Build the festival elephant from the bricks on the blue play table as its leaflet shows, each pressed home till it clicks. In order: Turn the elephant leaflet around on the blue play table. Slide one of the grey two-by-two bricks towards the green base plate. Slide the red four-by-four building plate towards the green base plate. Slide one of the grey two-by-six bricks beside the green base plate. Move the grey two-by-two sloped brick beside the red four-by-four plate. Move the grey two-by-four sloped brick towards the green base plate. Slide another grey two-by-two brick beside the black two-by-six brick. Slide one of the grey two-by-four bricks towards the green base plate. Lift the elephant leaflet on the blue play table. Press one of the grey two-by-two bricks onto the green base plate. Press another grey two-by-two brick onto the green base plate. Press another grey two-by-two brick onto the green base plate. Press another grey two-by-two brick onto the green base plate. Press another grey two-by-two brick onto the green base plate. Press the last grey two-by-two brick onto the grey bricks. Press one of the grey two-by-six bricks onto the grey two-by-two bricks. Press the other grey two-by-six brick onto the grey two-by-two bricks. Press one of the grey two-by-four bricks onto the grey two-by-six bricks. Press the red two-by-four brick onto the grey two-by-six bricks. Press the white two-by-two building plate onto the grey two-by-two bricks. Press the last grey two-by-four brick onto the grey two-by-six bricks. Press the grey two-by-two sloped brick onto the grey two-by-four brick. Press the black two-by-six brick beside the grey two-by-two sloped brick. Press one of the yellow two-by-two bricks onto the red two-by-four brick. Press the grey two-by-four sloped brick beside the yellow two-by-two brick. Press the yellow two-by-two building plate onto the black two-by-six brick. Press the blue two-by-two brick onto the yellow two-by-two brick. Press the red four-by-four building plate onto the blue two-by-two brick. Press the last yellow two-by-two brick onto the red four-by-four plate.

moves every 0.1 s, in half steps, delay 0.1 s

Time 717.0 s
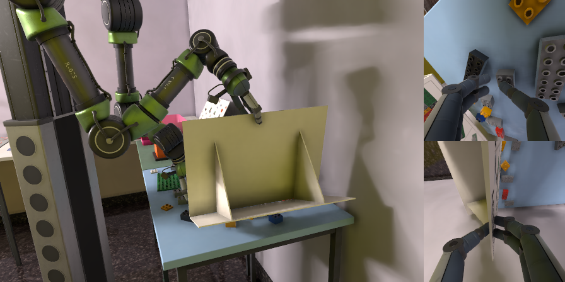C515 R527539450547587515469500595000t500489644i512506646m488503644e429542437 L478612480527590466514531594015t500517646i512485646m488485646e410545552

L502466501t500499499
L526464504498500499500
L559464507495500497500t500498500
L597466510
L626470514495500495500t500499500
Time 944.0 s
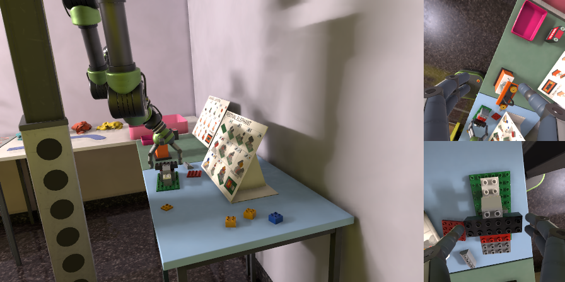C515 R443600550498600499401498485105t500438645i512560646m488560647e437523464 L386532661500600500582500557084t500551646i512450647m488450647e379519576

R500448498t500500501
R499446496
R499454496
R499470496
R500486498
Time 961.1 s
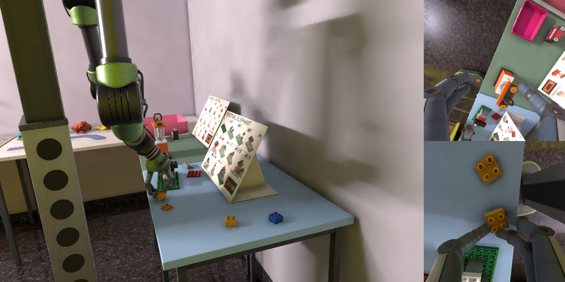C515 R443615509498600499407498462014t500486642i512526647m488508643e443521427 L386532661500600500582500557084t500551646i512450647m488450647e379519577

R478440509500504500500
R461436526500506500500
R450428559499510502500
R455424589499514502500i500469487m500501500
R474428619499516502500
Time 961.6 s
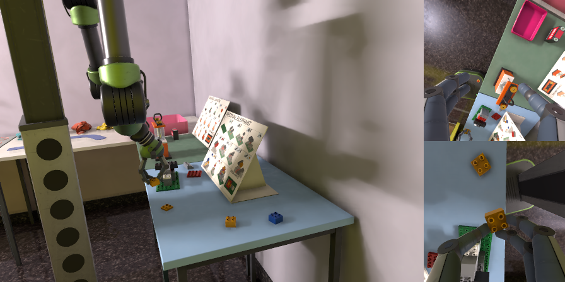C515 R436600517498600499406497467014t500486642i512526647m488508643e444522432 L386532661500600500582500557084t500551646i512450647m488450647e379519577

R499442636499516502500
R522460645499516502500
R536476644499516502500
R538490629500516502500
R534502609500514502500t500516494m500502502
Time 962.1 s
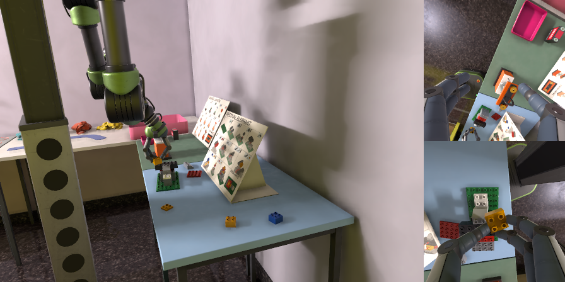C515 R438592544496600498403495478014t500486642i512526647m488508643e438524454 L386532662500600500582500557084t500551646i512450647m488450647e379519577

R523510581502512501500
R513512556502508500500
R504510528502506500500m500500499
R502504510
hold
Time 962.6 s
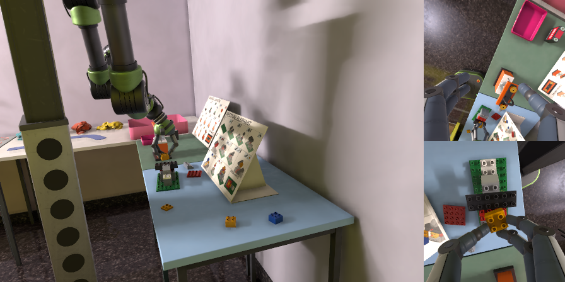C515 R442594559495600498401494485015t500485643i512526647m488510644e436521472 L386532662500600500582500557084t500551646i512450647m488450647e379519576

hold
hold
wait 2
Ri500469486m500500501
hold
hold
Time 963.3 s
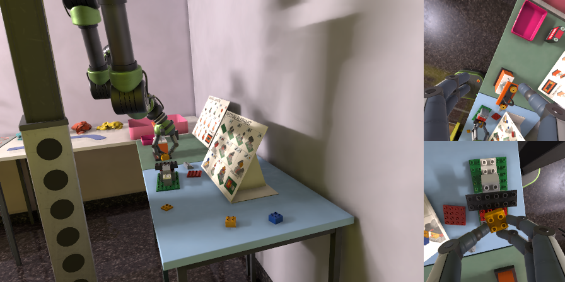C515 R443594560495600499401494485016t500485643i512526647m488510644e436521473 L386532661500600500582500557084t500551646i512450647m488450647e379519576

R503484493
R509468486498500500500
R525454467
R542452443496500501500
R566462413496500501500
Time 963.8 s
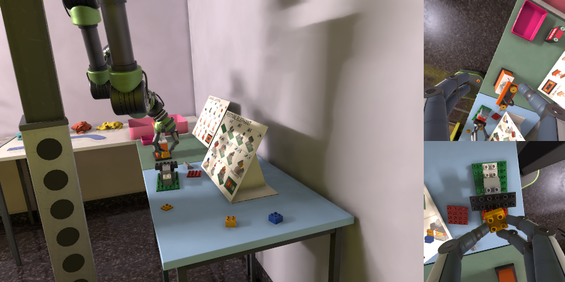C515 R444590558494600498401494485016t500485643i512525646m488510644e437522470 L386532662500600500582500557084t500551646i512450647m488450647e379519576

R585480388495500503500
R596510375
R596536377496500501500
R589568387496500499500
R576592402496500499500i500469486m500501501
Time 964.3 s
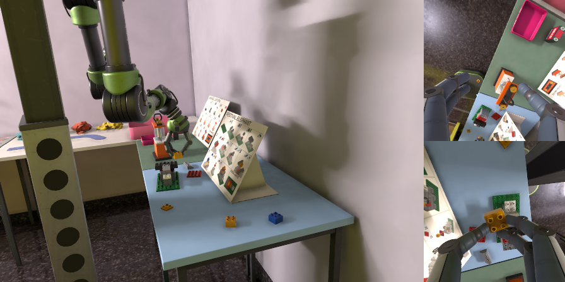C515 R462587536492600495401492485016t500485643i512525646m488510644e438524450 L386532661500600500582500557084t500551646i512450647m488450647e379519576

R554608426496500501500
R534606451496500501500
R517588476
R507566488
R503538495
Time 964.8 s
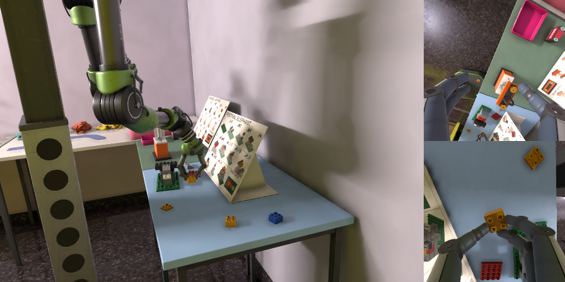C515 R473610521491599492402490486016t500485643i512525646m488511645e437524445 L386532661500600500582500557084t500551646i512450647m488450647e379519577

hold
hold
hold
R500510498
R500522498
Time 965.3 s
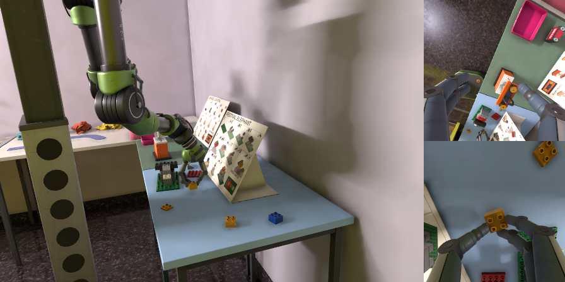C515 R474613521492599492401491486016t500485643i512525646m488511645e437524446 L386532661500600500582500557084t500551646i512450647m488450647e379519577

R500528498
R500524498
hold
hold
R499500496
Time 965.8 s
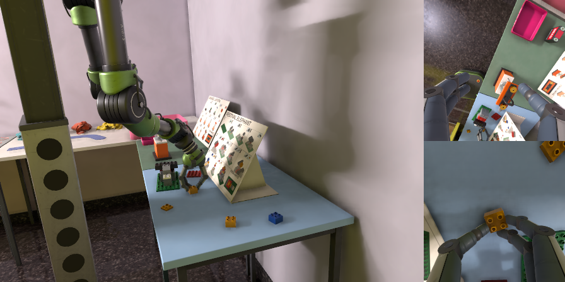C515 R474618521492599492401491486016t500485643i512525646m488511645e437524448 L386532661500600500582500557084t500551646i512450647m488450647e379519577

hold
hold
Rt500512496i500477492
Rt500504499i500491498
Rt500499500i500501500m500501500
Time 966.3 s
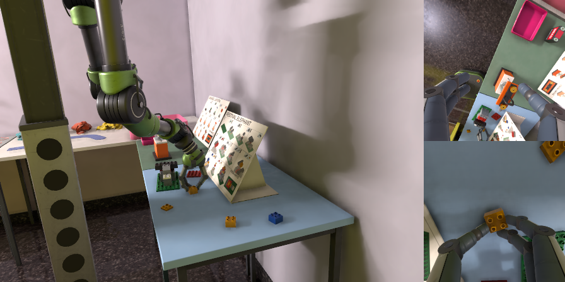C515 R474618521492599492401491486017t500484644i512525646m488511645e437524448 L386532661500600500582500557084t500551646i512450647m488450647e379519577

Rt500498500i500502500m500502500
Rt500497500i500503500m500504500
Rt500496500i500503500m500505500
Rt500486501i500511500m500519501
Rt500486501i500510500m500519501
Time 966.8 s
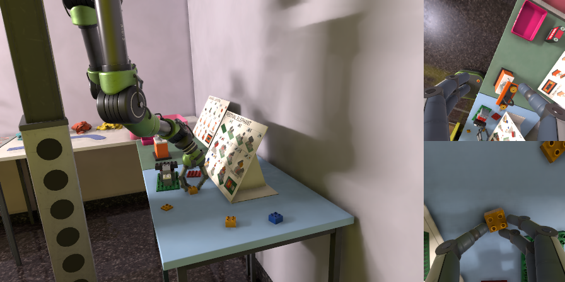C515 R474618521492599492401491486026t500480644i512530647m488515645e437524448 L386532661500600500582500557084t500551646i512450647m488450647e379519577

Rt500488501i500505500m500516501
Ri500499500
Ri500497500
hold
hold
hold
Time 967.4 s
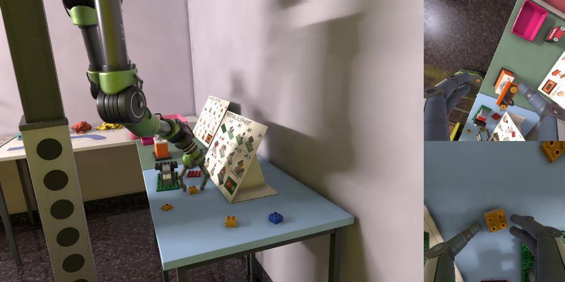C515 R474618521492599492401491486051t500466645i512535647m488533647e437524448 L386532661500600500582500557084t500551646i512450647m488450647e379519577

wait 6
R500490498
R500480498
R500468498
R499460496502496500500
R496458493505482497500
R491462490511468493500
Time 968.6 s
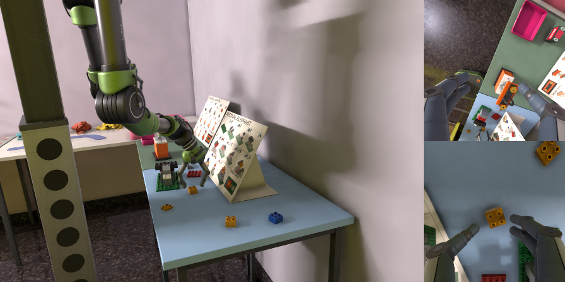C515 R474613521492599492402491485051t500466645i512535647m488533647e437524446 L386532661500600500582500557084t500551646i512450647m488450647e379519577

R491474488512462491500
R491484490511468493500
R494494493507480494500
R497498497503490497500
hold
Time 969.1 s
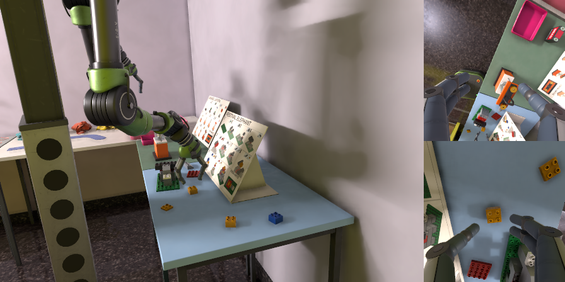C515 R472608519498600498407497464051t500466645i512535647m488533647e434523436 L386532661500600500582500557084t500551646i512450647m488450647e379519577

hold
hold
hold
hold
R500522498502502501500t500505500i500495500m500495500
R500544498
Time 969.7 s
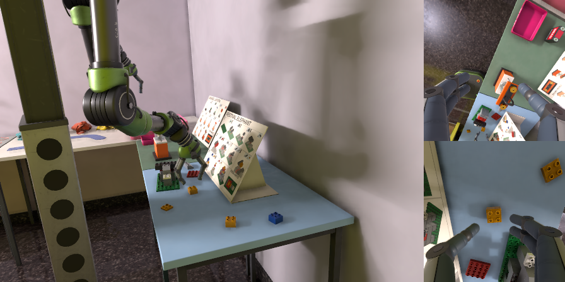C515 R472608519498600498407498462051t500466645i512535647m488533647e434523435 L386532661500600500582500557084t500551646i512450647m488450647e379519577

R500554498t500505500i500495500m500495500
R500544498t500505500i500494500m500495500
R499526496t500505500i500494500m500495500
Rt500505500i500494500m500495500
Rt500505500i500494500m500495500
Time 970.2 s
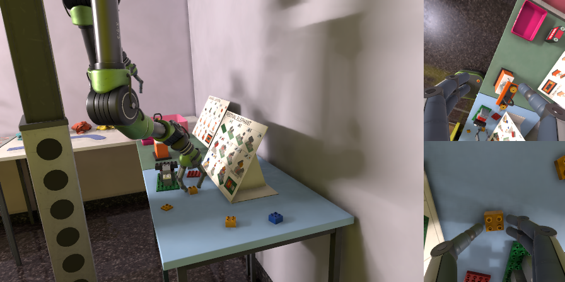C515 R472617519498600499407497463036t500473645i512527647m488526647e435523439 L386532662500600500582500557084t500551646i512450647m488450647e379519577

Rt500505500i500494500m500495500
Rt500505500i500494500m500495500
R500500498t500504499i500496499m500497499
Rt500513495i500489496m500490497
Rt500522490i500482493m500483494
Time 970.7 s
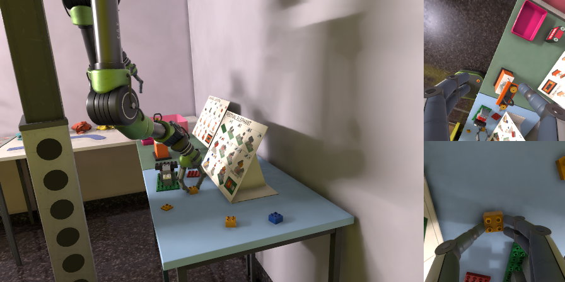C515 R472617519498600499407498463028t500477646i512522647m488522647e435523439 L386532661500600500582500557084t500551646i512450647m488450647e379519577

Rt500525489i500480492m500481493
Ri500479492m500480493
Ri500473489m500493497
Ri500471489m500497500
Rm500498500
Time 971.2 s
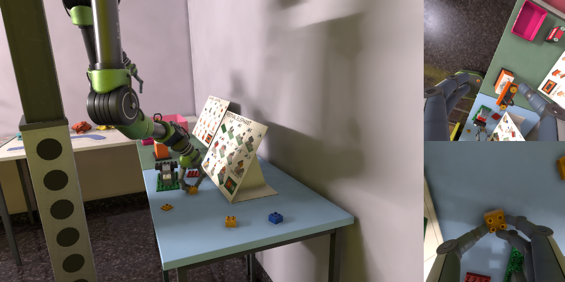C515 R472617519498600499407498463016t500483643i512524647m488509643e435523439 L386532661500600500582500557084t500551646i512450647m488450647e379519577

R500498498
R500490498
R500478498
R499462496
R498446499
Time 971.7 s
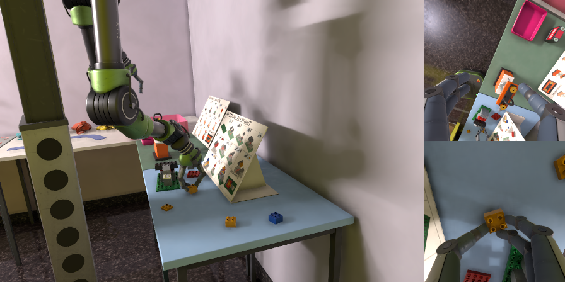C515 R472615519498600499407498463016t500483643i512524647m488509643e434523438 L386532661500600500582500557084t500551646i512450647m488450647e379519577

R490436509500504500500t500519492i500470488
R479428523500508502500
R460424550500512502500
R446424574500514502500
R430434595499514502500
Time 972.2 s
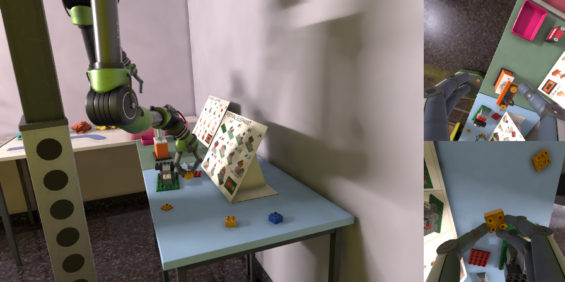C515 R468601525497600500405497467016t500483643i512524647m488509643e435523436 L386532661500600500582500557084t500551646i512450647m488450647e379519577

R422446605499514502500
R415464610499514504500
R415478610499514504500i500470487m500499500
R422492598499514504500
R433502583499514502500
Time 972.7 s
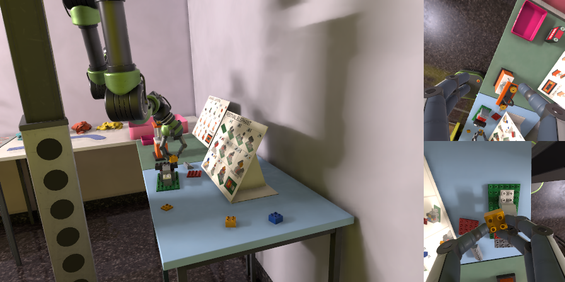C515 R451592548495600499403495478016t500484643i512524647m488509643e438524456 L386532662500600500582500557084t500551646i512450647m488450647e379519577

R451510561500512502500
R467512543500508502500
R482510521
R492504508
hold
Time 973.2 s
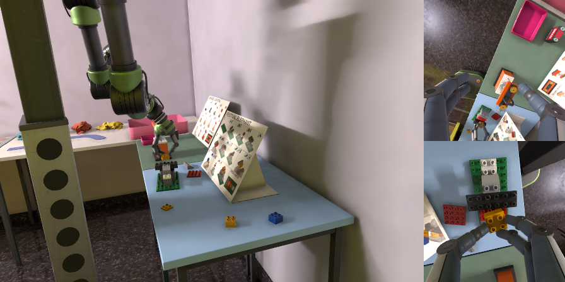C515 R442594559494600499401494484016t500484643i512524647m488509643e436522472 L386532661500600500582500557084t500551646i512450647m488450647e379519576

hold
hold
hold
Rt500518493i500469486m500499500
hold
hold
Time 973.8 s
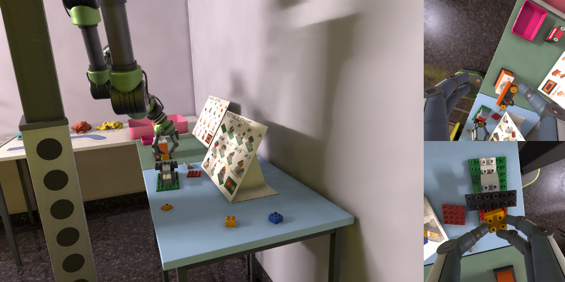C515 R442594560494600499401494484016t500483643i512524647m488509643e436521472 L386532661500600500582500557084t500551646i512450647m488450647e379519576

R503484493
R509468486
R525454465499502502500m500500501
R542452443
R566462413
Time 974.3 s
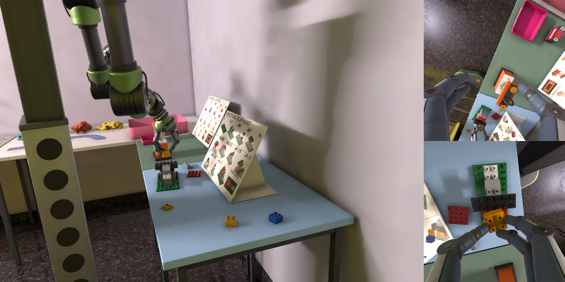C515 R446588555493600499401493485016t500483644i512524647m488509644e437523467 L386532662500600500582500557084t500551646i512450647m488450647e379519576

R585480390499500502500
R596508375499500502500
R598534374499500502500
R588566385499500502500
R577592400499500502500
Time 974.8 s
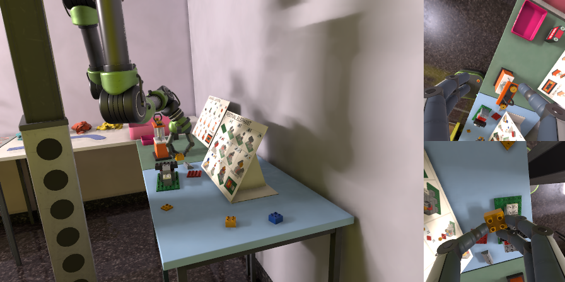C515 R463589533491600498402491485016t500483644i512524647m488509644e438524449 L386532661500600500582500557084t500551646i512450647m488450647e379519576

R555606428
R536604451498500500500
R518586473
R509564486
R503538493
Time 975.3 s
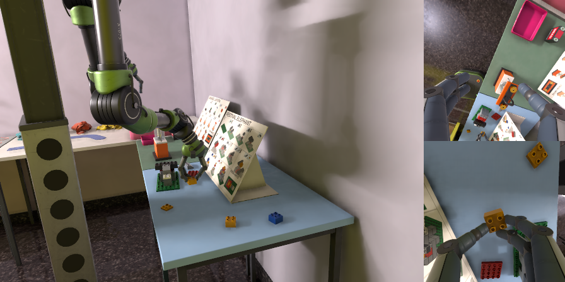C515 R473609521489599497402489485016t500483644i512524647m488509644e435524442 L386532662500600500582500557084t500551646i512450647m488450647e379519577

R499518496500500500500
R500504498i500468485m500501500
hold
hold
hold
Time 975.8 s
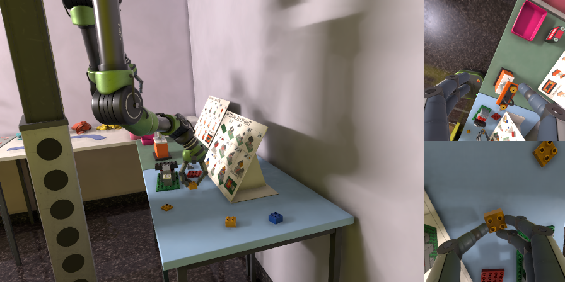C515 R474613520489599496402489485016t500483644i512524647m488509644e436524444 L386532661500600500582500557084t500551646i512450647m488450647e379519577

hold
R500510498
R500522498
R499528496
R499524496
hold
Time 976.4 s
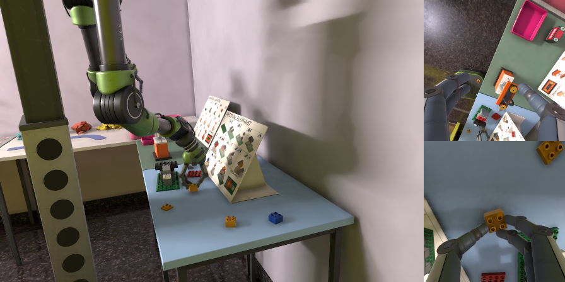C515 R474616520489599496402489485016t500483644i512524647m488509644e436524445 L386532661500600500582500557084t500551646i512450647m488450647e379519577

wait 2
Rm500502501
R500500498
Rt500514495i500476491
Rt500505498i500491497m500501500
Rt500499500i500501500
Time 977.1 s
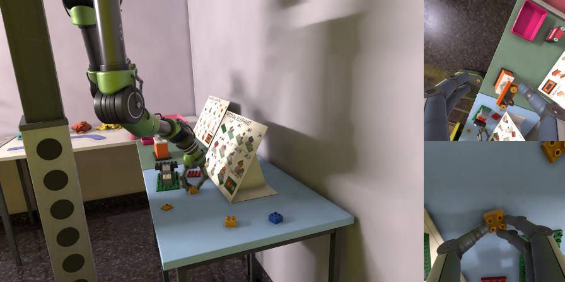C515 R474617520489599496402489485017t500483644i512524647m488510644e436524446 L386532661500600500582500557084t500551646i512450647m488450647e379519577

Rt500498500i500502500m500502500
Rt500497500i500503500m500503500
Rt500496500i500503500m500505500
Rt500487501i500511500m500519502
Rt500487501i500508499m500519502
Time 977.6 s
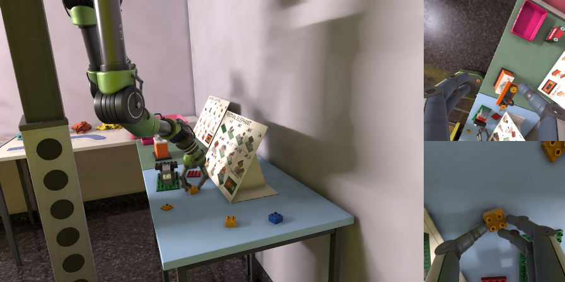C515 R474617520489599496402489485024t500479644i512528647m488513644e436524446 L386532661500600500582500557084t500551646i512450647m488450647e379519577

Rt500489501i500504499m500516502
hold
hold
Rm500502500
hold
hold
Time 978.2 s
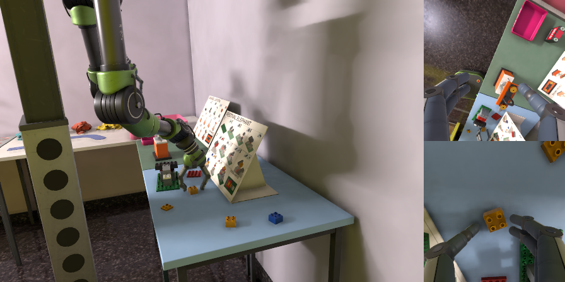C515 R474617520489599496402489485051t500465645i512534646m488533646e436524446 L386532661500600500582500557084t500551646i512450647m488450647e379519577

Rm500501500
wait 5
R500490498
R500480498
R500468498
R497460497502498500500
R495458495504486493500
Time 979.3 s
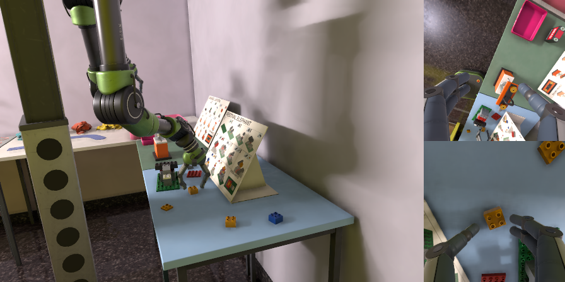C515 R474615520489599496402489485051t500465645i512534646m488534646e436524444 L386532661500600500582500557084t500551646i512450647m488450647e379519577

R492462492506474488500
R491476490505468486500
R494486493506472488500
hold
R497498497501492498500
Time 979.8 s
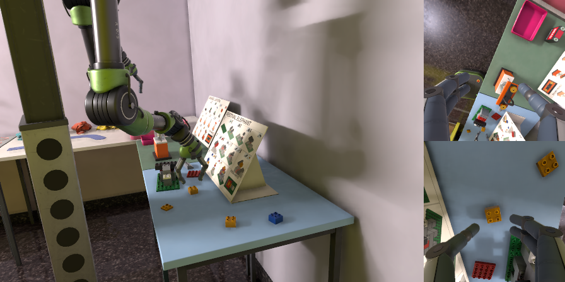C515 R473608519497600498405496470051t500465645i512534646m488534646e434523437 L386532661500600500582500557084t500551646i512450647m488450647e379519577

hold
hold
hold
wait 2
R501524496501494498500t500505500i500495500m500495500
R501546496501488498500
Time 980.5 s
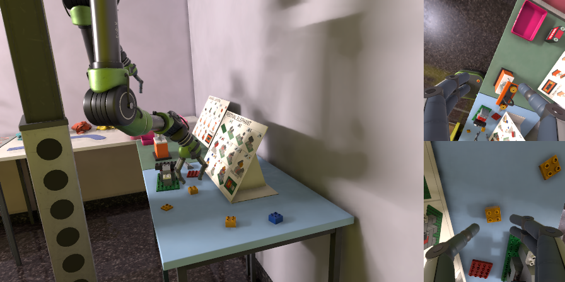C515 R472608519498600499406497466051t500465645i512534646m488534646e434523436 L386532661500600500582500557084t500551646i512450647m488450647e379519577

R501556496
R501544498t500505500i500496500m500495500
R500526498i500495500m500495500
Rt500504500m500495500
Rt500504500i500496500m500495500
